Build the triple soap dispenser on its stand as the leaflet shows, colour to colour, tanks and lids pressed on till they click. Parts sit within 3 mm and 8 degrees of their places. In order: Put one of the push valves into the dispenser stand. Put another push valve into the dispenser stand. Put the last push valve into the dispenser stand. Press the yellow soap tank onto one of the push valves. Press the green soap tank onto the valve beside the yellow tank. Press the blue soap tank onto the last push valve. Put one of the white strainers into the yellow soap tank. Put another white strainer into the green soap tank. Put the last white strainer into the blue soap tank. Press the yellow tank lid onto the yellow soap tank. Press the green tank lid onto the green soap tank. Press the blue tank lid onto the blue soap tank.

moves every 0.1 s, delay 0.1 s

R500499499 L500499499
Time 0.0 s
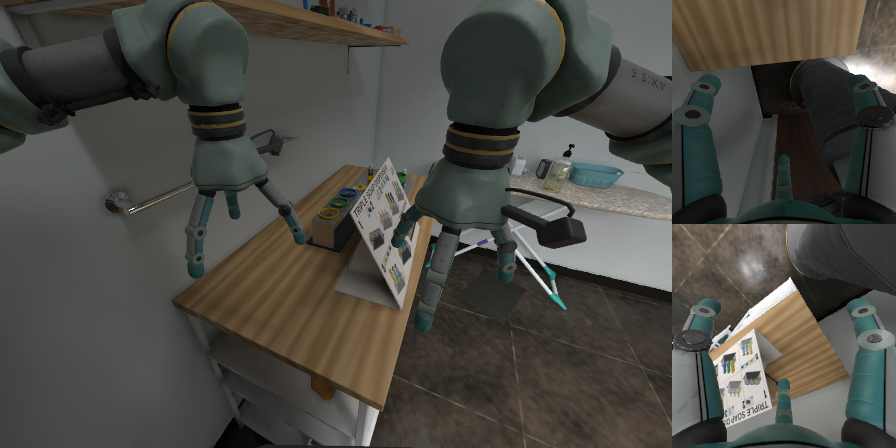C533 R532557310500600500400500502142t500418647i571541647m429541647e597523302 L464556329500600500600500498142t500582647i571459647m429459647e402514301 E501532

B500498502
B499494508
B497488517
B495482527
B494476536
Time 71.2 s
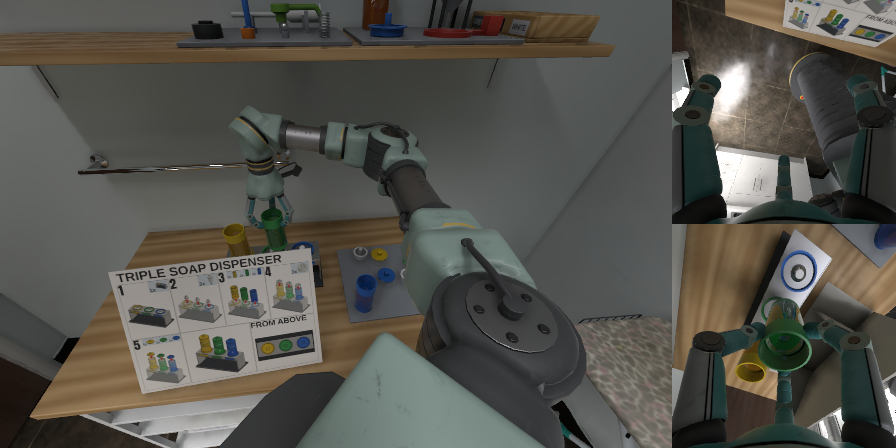C541 R456611380500600500512500401048t500469646i528517646m472516646e524556363 L398552267500600500565500576142t500582647i571459647m429459647e380510201 E450541

R493506500500500500500
R497503499
hold
hold
hold
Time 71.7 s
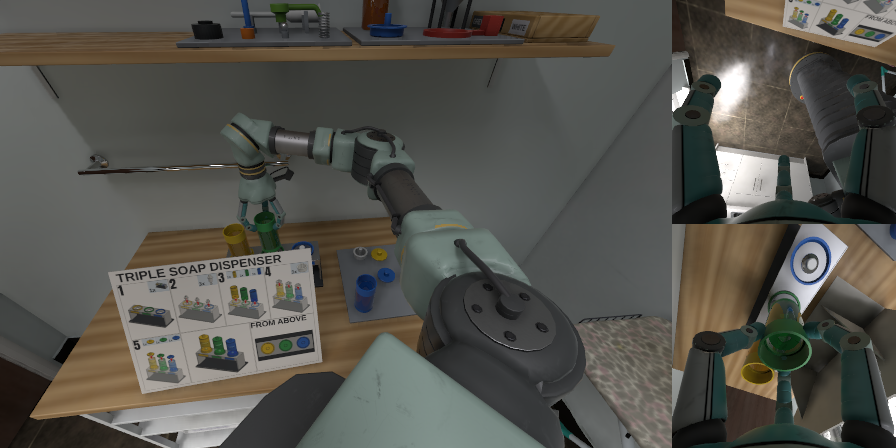C541 R451614381500600500512500401048t500469646i528517646m472516646e520558363 L398552267500600500565500576142t500582647i571459647m429459647e380510201 E450541

R500503498
R500508499
R501512499
R501513499
R501514498
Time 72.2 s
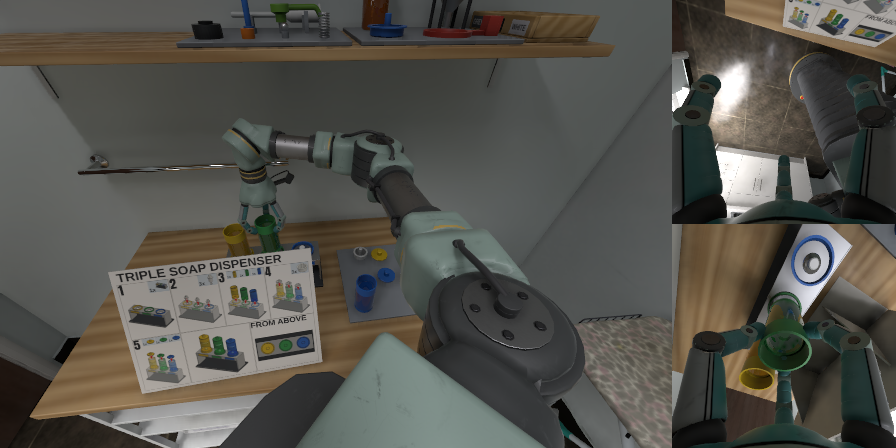C541 R451617381500600500512500401048t500469646i528517646m472516646e520559362 L398552267500600500565500576142t500582647i571459647m429459647e380511201 E450541

R500513498
R500511498
R500509498m539475472
R500508499
R501509498
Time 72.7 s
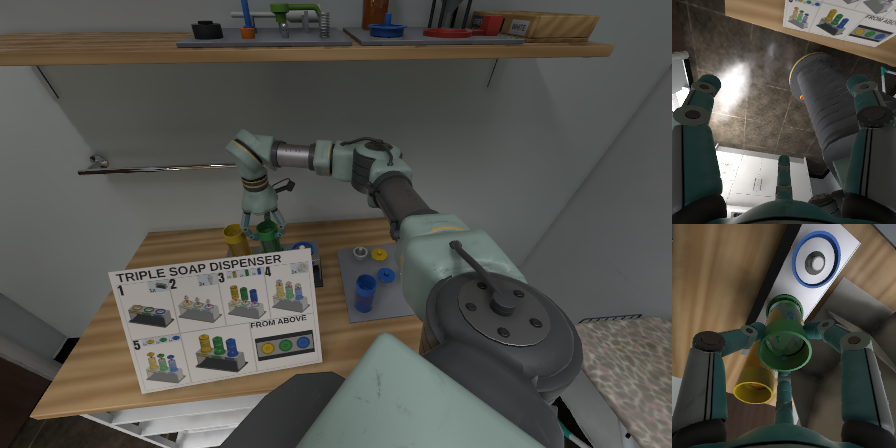C541 R451622381500600500512500401048t500469646i528517646m472516646e520563362 L398552267500600500565500576142t500582647i571459647m429459647e380511202 E450541

R501510498
R501511499
R501511499
R501511499t500533484m539478474
hold
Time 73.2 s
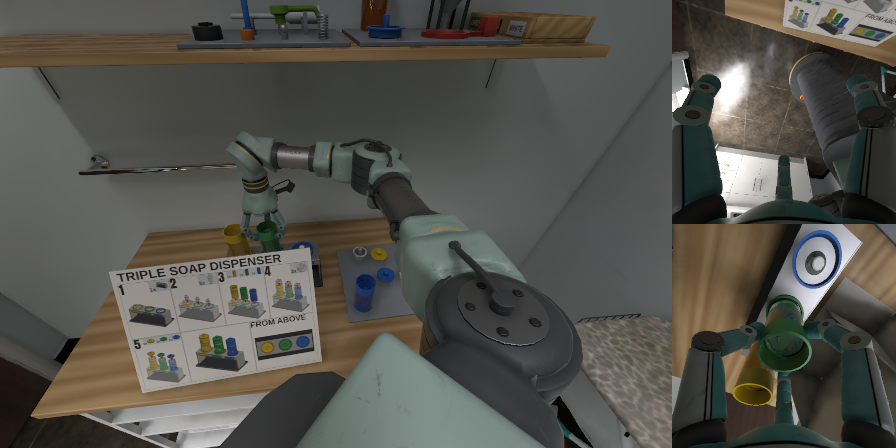C541 R451623382499600501511501401048t500468646i528516645m472516646e519564363 L398552268500600500565500576142t500582647i571459647m429459647e379511203 E450541

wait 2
R501506498
R501502498500500500500
R501499498
R500497498t500525489i469482483m531482483
R500497498t500509497i488493496m511493496
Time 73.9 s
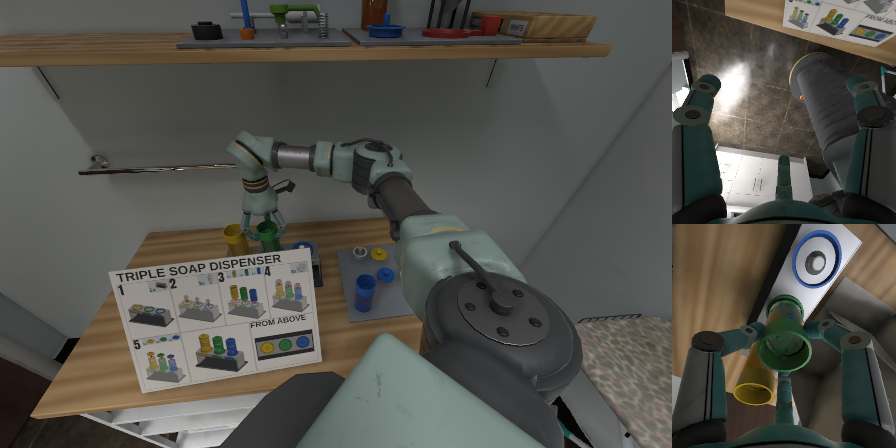C541 R451623382499600501511501401048t500468646i528516645m473517646e520563363 L398552268500600500565500576142t500582647i571459647m429459647e380511202 E450541

Rt500499500i500500501m499500500
Rt500498500i501501500m498501500
Rt500497500i502501500m498501500
Rt500497500i502502500m497501500
Rt500494500i504503500m495503500
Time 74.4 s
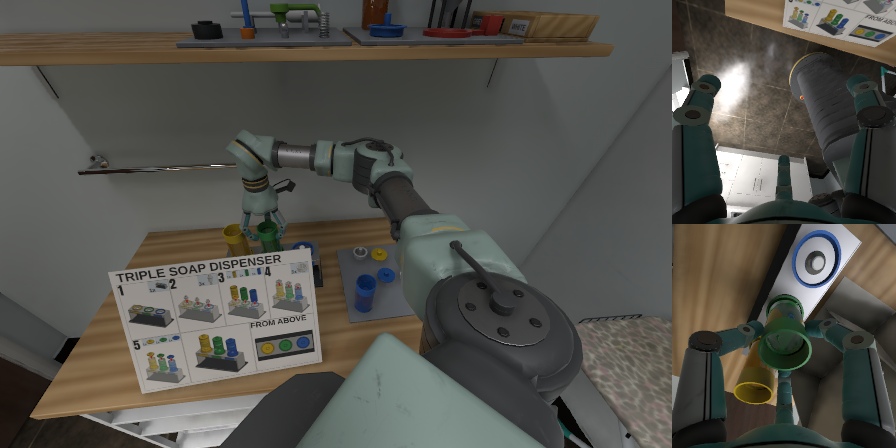C541 R451622381499600501511501401054t500465646i531518646m470518646e520563362 L398552267500600500565500576142t500582647i571459647m429459647e380511202 E450541

Ri504503500
Ri503502500
Rm498501500
Rt500500501
Rt500500501
hold
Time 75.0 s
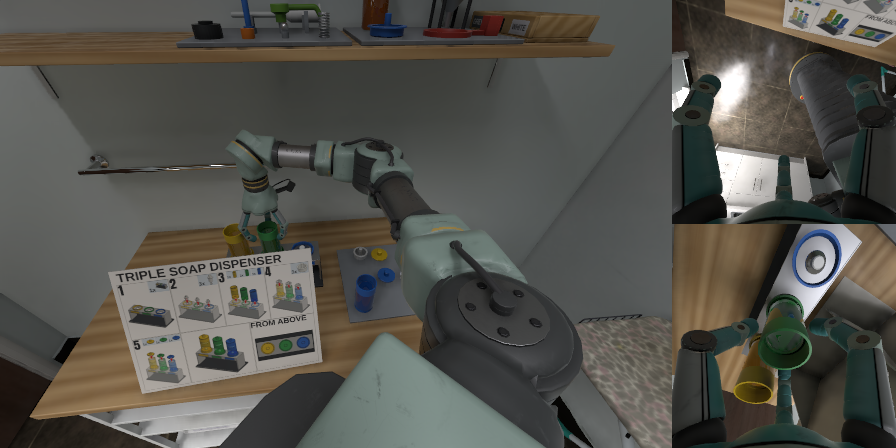C541 R451622381499600501511501401065t500459647i535521646m465521646e520563362 L398552267500600500565500576142t500582647i571459647m429459647e380510201 E450541

hold
R501488499
R503477499
R512464500
R525460500t500497500i503501501m497501501
R543469502
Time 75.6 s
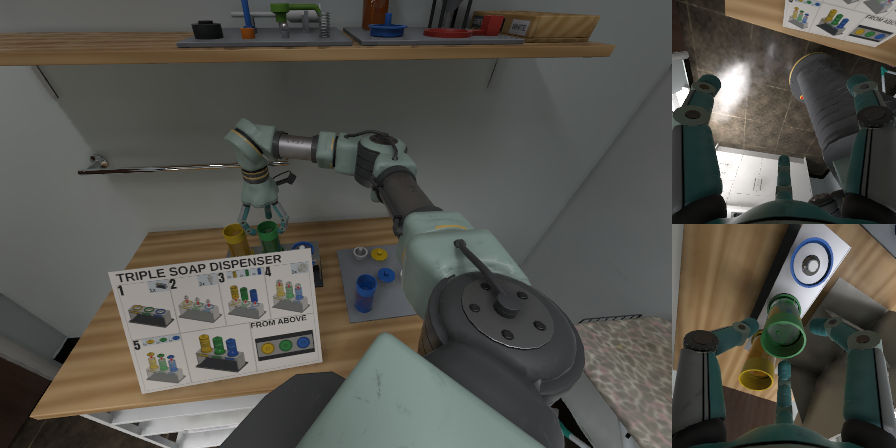C541 R453615382499600501511501401066t500459647i535521646m465521646e521560363 L398552267500600500565500576142t500582647i571459647m429459647e380511201 E450541

R557485502i502501500
R566500500
R568507497
R567511490
R564514483
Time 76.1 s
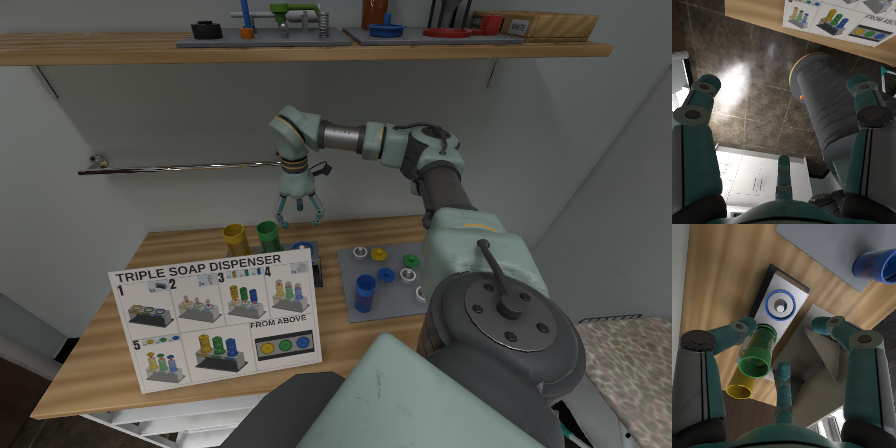C541 R478611382499600501511501401071t500457647i538522647m462522647e544556362 L398552267500600500565500576142t500582647i571459647m429459647e380511201 E450541

R560515475
R557517468499500499500
R554519462
R550521458
R544523457
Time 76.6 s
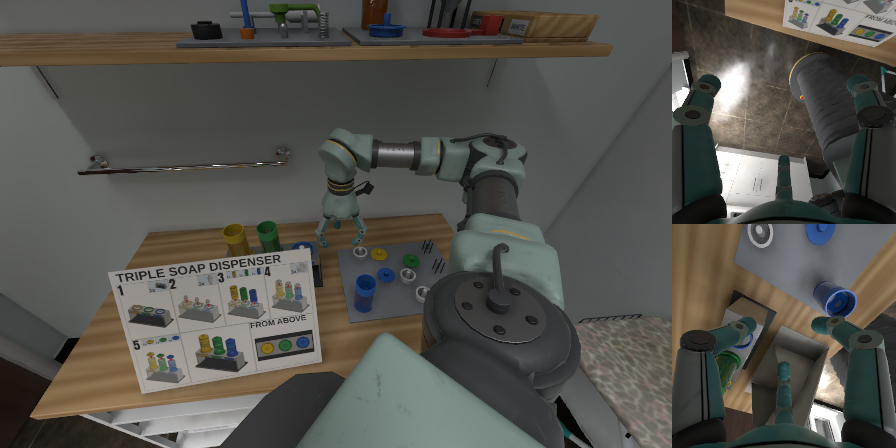C541 R504619370499600500511501401071t500457647i538522646m462522647e570557354 L398552267500600500565500576142t500582647i571459647m429459647e380511202 E450541

R538525458
R530526464
R523526471
R514522481
R508517489
